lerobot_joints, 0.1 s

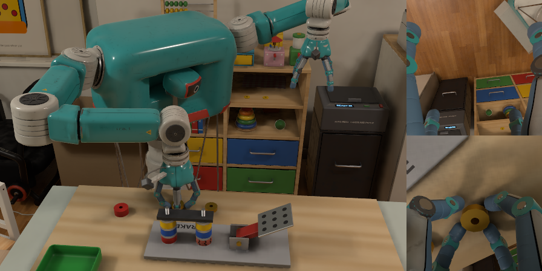R joints 85 55 -75 104 91 -85 -85, 470 -195 22, -1 -1 -100, -88 48 0, 33, tips 0 -23 123, 23 0 123, 0 24 123, -22 0 123. L joints 93 91 -61 126 -64 97 -31, 353 322 182, 0 0 -100, 0 -100 0, 126, tips 0 73 123, 73 0 123, 0 -73 123, -73 0 123. Torso joints 297. Camera 1215 -562 684, -75 44 -50, 52 86 -2
{"right_j1.pos": 85.5, "right_j2.pos": 55.4, "right_j3.pos": -74.6, "right_j4.pos": 103.9, "right_j5.pos": 91.5, "right_j6.pos": -85.4, "right_j7.pos": -85.1, "right_grip.pos": 26, "right_thumb_x.pos": 0.0, "right_thumb_y.pos": -22.9, "right_thumb_z.pos": 123.0, "right_index_x.pos": 23.5, "right_index_y.pos": 0.0, "right_index_z.pos": 122.8, "right_middle_x.pos": 0.0, "right_middle_y.pos": 23.7, "right_middle_z.pos": 122.8, "right_ring_x.pos": -22.2, "right_ring_y.pos": 0.0, "right_ring_z.pos": 123.3, "left_j1.pos": 93.4, "left_j2.pos": 91.5, "left_j3.pos": -61.1, "left_j4.pos": 125.7, "left_j5.pos": -64.4, "left_j6.pos": 97.5, "left_j7.pos": -31.4, "left_grip.pos": 100, "left_thumb_x.pos": 0.0, "left_thumb_y.pos": 72.7, "left_thumb_z.pos": 123.1, "left_index_x.pos": 72.8, "left_index_y.pos": 0.0, "left_index_z.pos": 123.1, "left_middle_x.pos": 0.0, "left_middle_y.pos": -72.8, "left_middle_z.pos": 123.1, "left_ring_x.pos": -72.8, "left_ring_y.pos": 0.0, "left_ring_z.pos": 123.1, "t1.pos": 297.2}

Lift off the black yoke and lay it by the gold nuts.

{"right_j1.pos": 85.5, "right_j2.pos": 55.4, "right_j3.pos": -74.6, "right_j4.pos": 103.9, "right_j5.pos": 91.6, "right_j6.pos": -85.5, "right_j7.pos": -85.1, "right_grip.pos": 34, "right_thumb_x.pos": 0.0, "right_thumb_y.pos": -28.0, "right_thumb_z.pos": 123.0, "right_index_x.pos": 28.2, "right_index_y.pos": 0.0, "right_index_z.pos": 123.1, "right_middle_x.pos": 0.0, "right_middle_y.pos": 28.6, "right_middle_z.pos": 122.9, "right_ring_x.pos": -31.1, "right_ring_y.pos": 0.0, "right_ring_z.pos": 122.5, "left_j1.pos": 93.4, "left_j2.pos": 91.5, "left_j3.pos": -61.1, "left_j4.pos": 125.7, "left_j5.pos": -64.4, "left_j6.pos": 97.5, "left_j7.pos": -31.4, "left_grip.pos": 100, "left_thumb_x.pos": 0.0, "left_thumb_y.pos": 72.7, "left_thumb_z.pos": 123.1, "left_index_x.pos": 72.8, "left_index_y.pos": 0.0, "left_index_z.pos": 123.1, "left_middle_x.pos": 0.0, "left_middle_y.pos": -72.8, "left_middle_z.pos": 123.1, "left_ring_x.pos": -72.8, "left_ring_y.pos": 0.0, "left_ring_z.pos": 123.1, "t1.pos": 297.2}
